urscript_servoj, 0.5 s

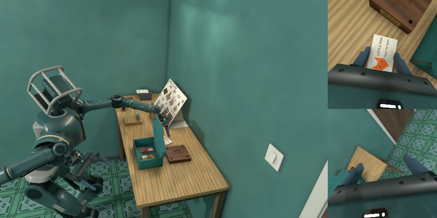R joints 76 125 -42 141 -91 62 73, 323 -435 270, 79 -21 -58, -51 -76 -41, 110. L joints 89 27 -98 46 -60 59 -48, 683 180 32, 29 -47 -83, -85 -52 0, 65. Torso joints 272. Base. Camera 477 -1218 1029, 12 87 -48, 99 -11 5
servoj([1.3269, 2.1899, -0.7387, 2.4547, -1.5834, 1.0907, 1.2735]) # right
rq_move(0) # right
servoj([1.5515, 0.4787, -1.7051, 0.8063, -1.0532, 1.0296, -0.8421]) # left
rq_move(105) # left
set_torso([0.272])
set_base([0.000, 0.000, 0.0000])

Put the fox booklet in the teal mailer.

servoj([1.5512, 0.4748, -1.7077, 0.8140, -1.0575, 1.0224, -0.8314]) # left
rq_move(42) # left
set_base([0.000, 0.000, -0.0001])
